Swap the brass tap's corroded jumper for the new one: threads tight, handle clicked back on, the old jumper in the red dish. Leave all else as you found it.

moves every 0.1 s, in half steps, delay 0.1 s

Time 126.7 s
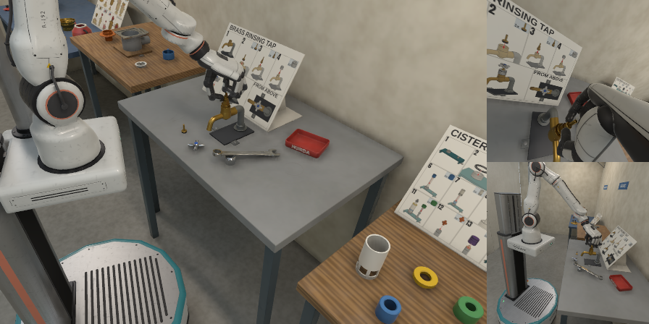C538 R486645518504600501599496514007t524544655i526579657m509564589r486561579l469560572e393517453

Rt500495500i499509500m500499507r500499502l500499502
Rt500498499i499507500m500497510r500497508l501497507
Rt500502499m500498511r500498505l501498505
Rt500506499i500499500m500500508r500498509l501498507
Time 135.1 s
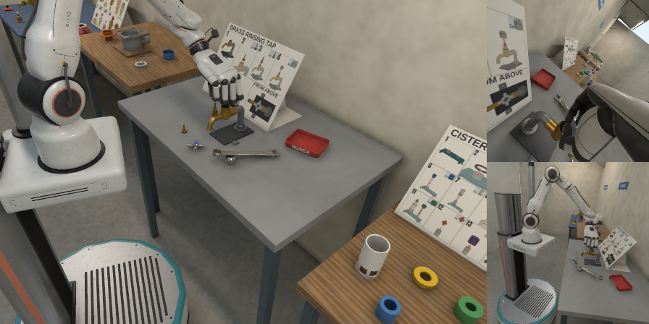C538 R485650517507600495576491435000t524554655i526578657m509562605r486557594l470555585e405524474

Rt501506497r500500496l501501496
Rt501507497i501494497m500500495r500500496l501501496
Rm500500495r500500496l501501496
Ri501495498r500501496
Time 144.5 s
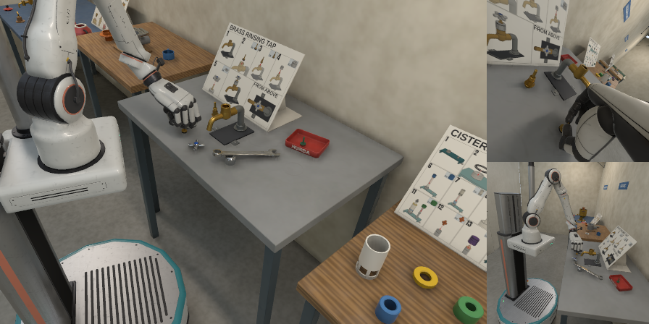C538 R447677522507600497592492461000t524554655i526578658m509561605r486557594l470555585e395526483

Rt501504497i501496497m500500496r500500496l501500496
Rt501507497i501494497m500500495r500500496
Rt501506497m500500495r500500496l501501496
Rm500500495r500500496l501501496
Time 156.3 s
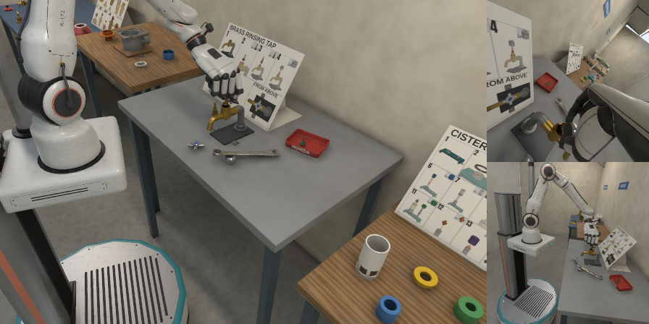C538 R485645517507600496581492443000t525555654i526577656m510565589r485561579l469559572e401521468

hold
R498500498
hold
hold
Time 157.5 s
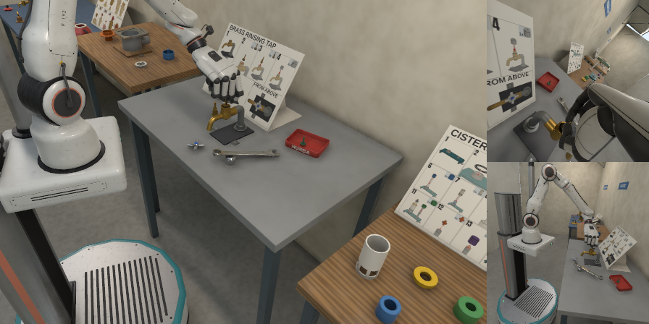C538 R485647517507600497582492443000t525555654i526577656m510565589r485561579l469559572e402522470

hold
hold
hold
R500488496
R496476492
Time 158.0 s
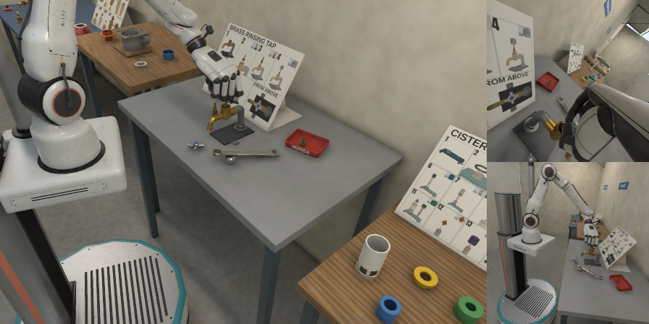C538 R485647517507600497582492443000t525555654i526577656m510565589r485561579l469559572e402522469

R488478484
R481490474
R481498472
R483500474
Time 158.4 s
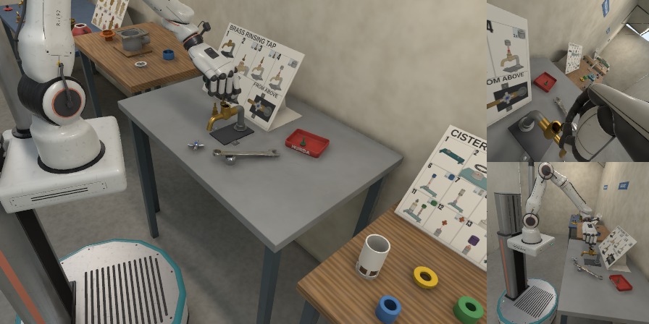C538 R482643514508600497582492443000t525555654i526577656m510565589r485561579l469559572e399520465

R490498484
hold
hold
hold
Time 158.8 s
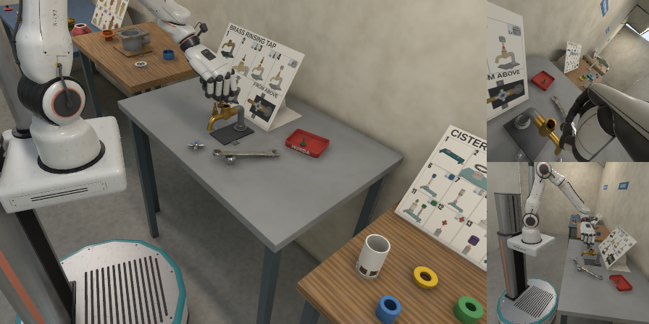C538 R480643511508600497582492443000t525555654i526577656m510565589r485561579l469559572e397519463

R506502508500500504500
R514502520502500506500
R519504526504500506500
R519504522504500506500
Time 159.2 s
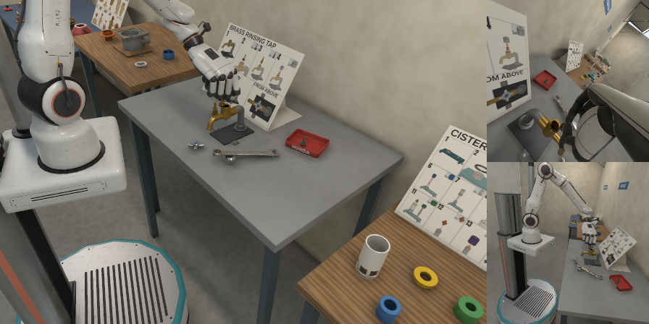C538 R482644514505600497582495443000t525555654i526577656m510565589r485561579l469559572e399520465

R514506514
R506508508
R500506502
hold
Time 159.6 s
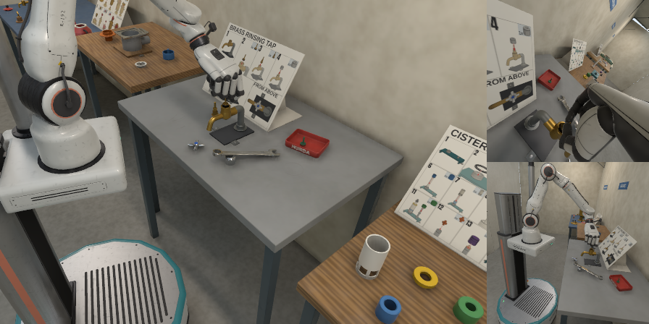C538 R485646518502600498582497442000t525555654i526577656m510565589r485561579l469559572e402521468

hold
hold
R500504498
R500508498
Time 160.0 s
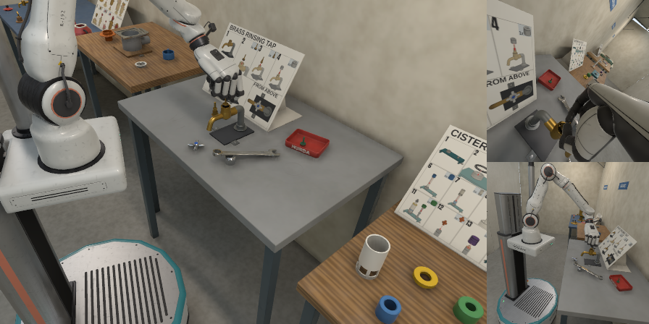C538 R485646518503600499582497443000t525555654i526577656m510565589r485561579l469559572e402521468

R500510496
R500510496
R498510498
R498510498
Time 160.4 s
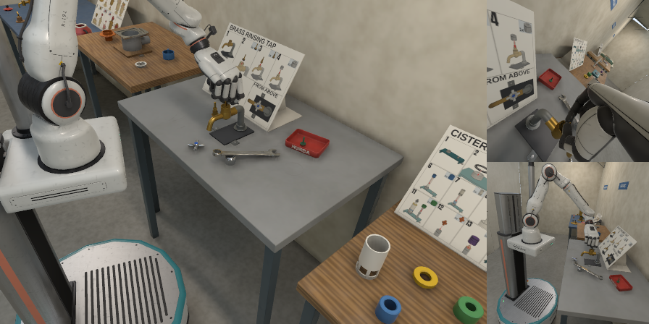C538 R485648518502600499582497442000t525555654i526577656m510565589r485561579l469559572e403522469

R498508498
R500510498
R500510498
R500508496
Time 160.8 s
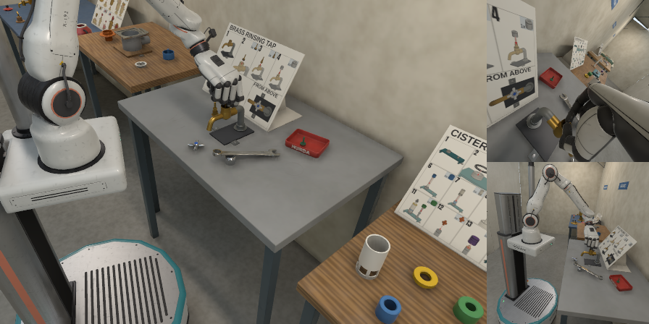C538 R485651518503600499582497442000t525555654i526577656m510565589r485561579l469559572e404522470

R498498498
hold
hold
hold
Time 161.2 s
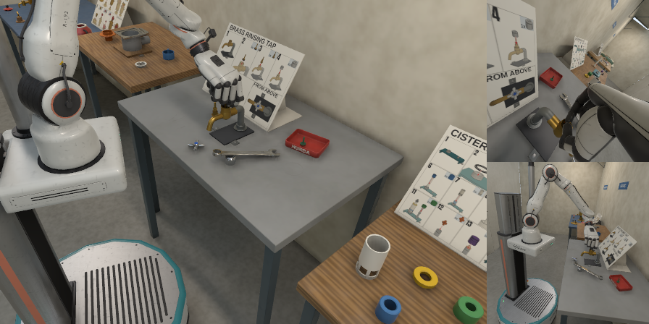C538 R485651518502600499582497443000t525555654i526577656m510565589r485561579l469559572e404522471

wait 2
R500500496t500503499i501496499
Rt500501500i500499500
Rt500499500i500501500
Rt500498500i499502500
Rt500498500i499502500
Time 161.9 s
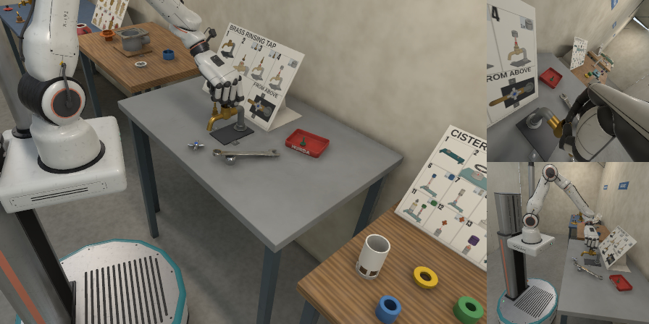C538 R485651518503600499582497443000t525554654i526577656m510565589r485561579l469559572e404522470

Rt500497500i499503500
Rt500493500i499508500m500499505r500498503l500499502
Rt500492500i499509500m500497510r500499505l500499505
Rt500493501i499508501m500497511r501496507l502496506
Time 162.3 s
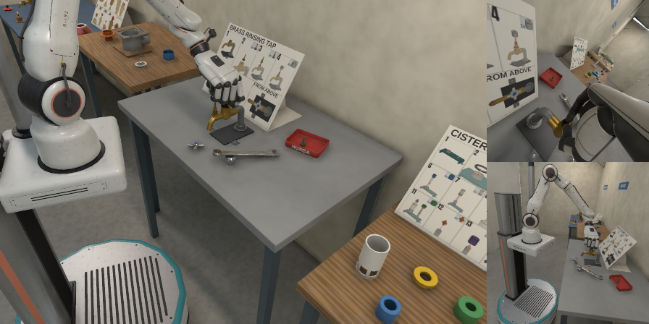C538 R485651518503600499582497443000t525551654i526581656m510564590r485560580l469559573e404522470

R500498498t500495501m499499509r500498508l501498507
Rt500497501m499500506r500499506l500500505
Rt500501501i500499501m499501505r500500506l500500505
Rt500505500i500498499m500501502l501500503
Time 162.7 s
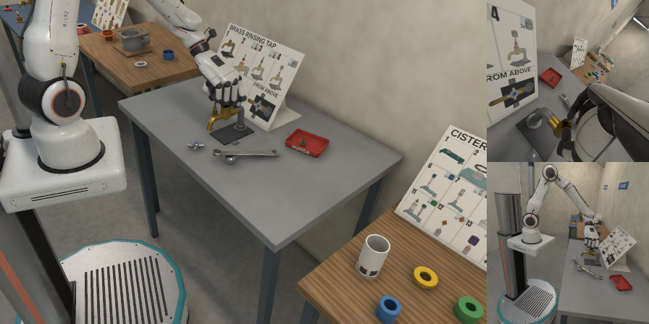C538 R485651518502600499582497443010t525544654i525590657m509561603r486557590l469556581e404522470

Rt501508499i501495498m500501497r500500499l501500499
Rt500508497i501494497m500500495r500500496l501501496
Rt500505498m500500495r500500496
Rt500503499i500497499m500500496r500500496l501501496
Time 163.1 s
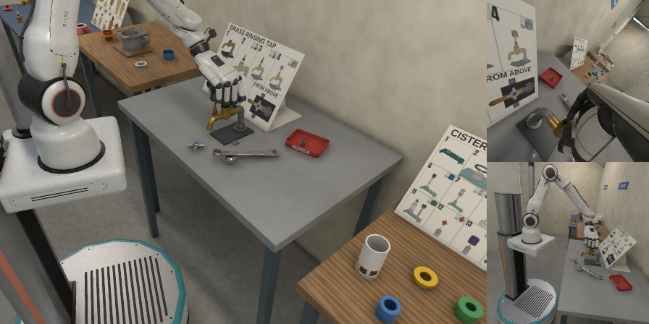C538 R485651518502600499582497442001t525552653i526585655m509562601r486557591l470556582e404522470

Rt499494502i499502502m500500503r500500503l500500502
Rm500502505r500501505
Rm500502505l499500504
R498494498t500498501m500500503r500500503l500500502
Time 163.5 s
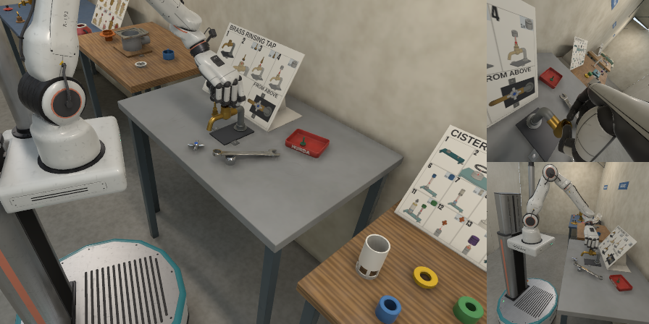C538 R485651518503600499582497443003t524549654i525585656m509562601r486557591l470556582e404522470

R498478498i500501501
R498460502500496500500t501497500i500503500m500499502l501499501
R494450516500482500500t500496500i499504500
R491456530500466500500
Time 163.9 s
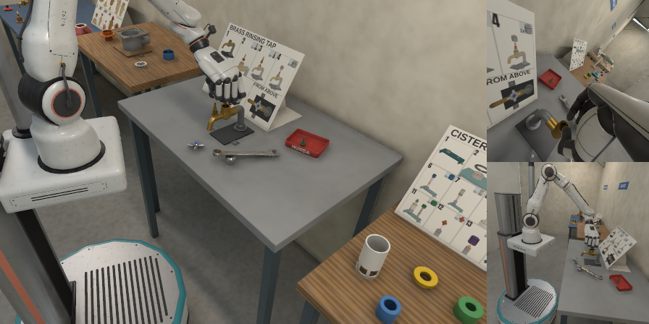C538 R485646518503600499583497444007t524547655i525587657m509562605r486557594l470556584e402521468

R487468542502454500500l500500501
R485484550502444500500
R485502554500442500500
R485522556500442500500
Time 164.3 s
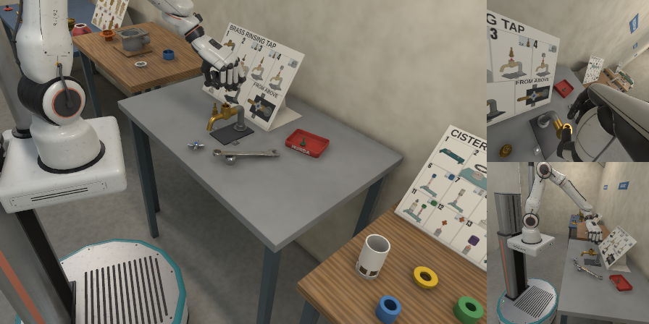C538 R482640527503600500596497473012t524543655i525590657m509562605r486557594l470556585e396519462

R485546556502442500500
R485566552504444500500
R485576548504448498500
R485576544504452498500
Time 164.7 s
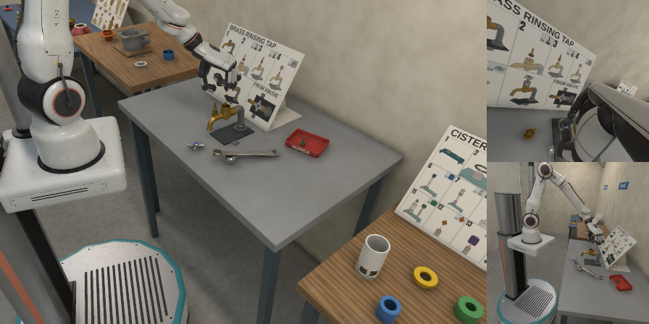C538 R479648539503600500599497516012t524543655i525590657m509562605r486557594l470556585e398520465

R487562534504462500500
R489542522504474500500
R494518510504488500500
hold
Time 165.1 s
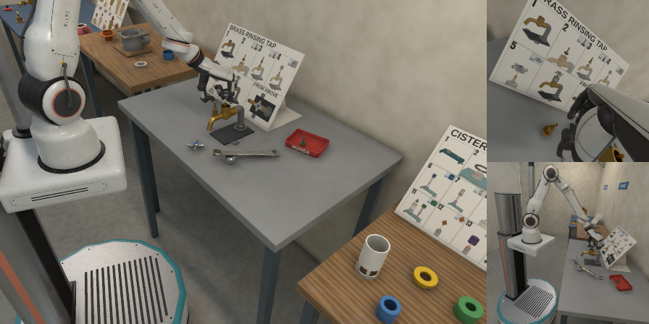C538 R477662547504600501590496543012t524543655i525590657m509562605r486557594l470556585e404523472

R500498498502500500500
hold
R498502498
R496518506
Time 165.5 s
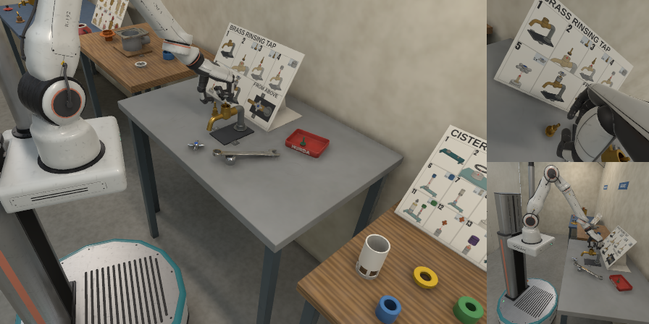C538 R476663548504600502589496545012t524543655i525590657m509562605r486557594l470556585e405523472

R492534514
R492540514
R496536510t500501500
R498532504t501504499i501497499m500500499r500500499l501500499
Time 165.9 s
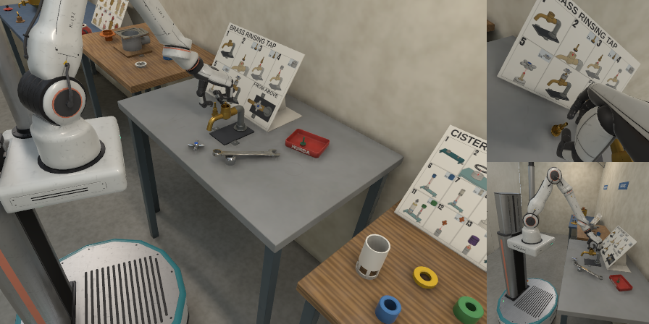C538 R475669550503600502589496545012t524543655i525590657m509562605r486557594l470556585e407526477

R498526502t500502500i500498500m499500500l501500500
R498514498t500502499i500498499m500500499l500500499
Rt500504498i500496498m500500496r500500496l500500497
Rt501507498i501494497m500500495l501500496
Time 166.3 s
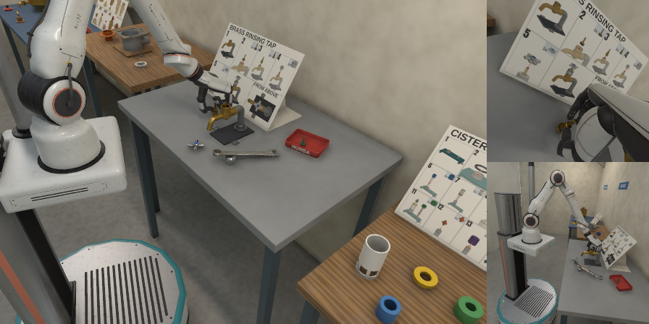C538 R475675551503600502589496545008t524545654i525588656m509562605r486557594l470556584e410529481

Rt500503499i500497499m500500495r500500496l501501496
Rt500504499i500497499m500500496r500500496l501501496
Ri500497499m500500496r499500496
Rt501504499i501496499m500500496r499501496l500501497
